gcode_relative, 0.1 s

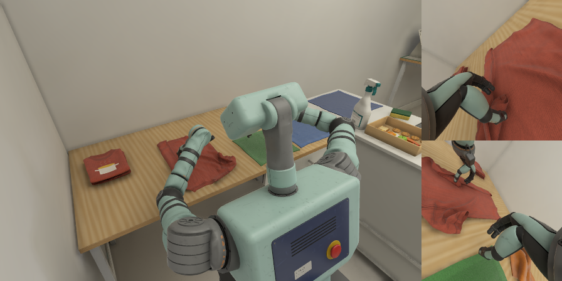R 614 -264 897, 7 5 -100, 82 57 9, 31, tips 13 18 104, 18 61 105, 3 61 105. L 659 19 825, 0 0 -100, -91 -41 0, 49, tips 12 -9 104, 18 -70 105, 4 -70 105. Base. Camera -197 337 1523, 74 -38 -55, -48 -88 -4

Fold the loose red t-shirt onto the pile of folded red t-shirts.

T1 G91 G1 X0.0 Y0.0 Z0.0 A0.0 B0.0 C0.0 S30.4
T2 G91 G1 X0.3 Y0.3 Z-6.1 A0.1 B0.2 C1.7 S49.3
